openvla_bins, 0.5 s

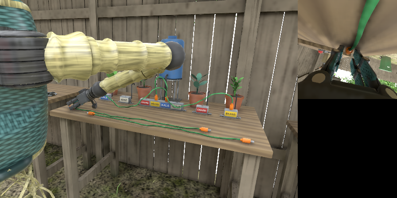R -459 33 1198, -82 38 43, -37 23 -90, 30. Camera 377, 3 -97 -25

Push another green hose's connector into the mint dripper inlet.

128 128 128 128 128 128 0
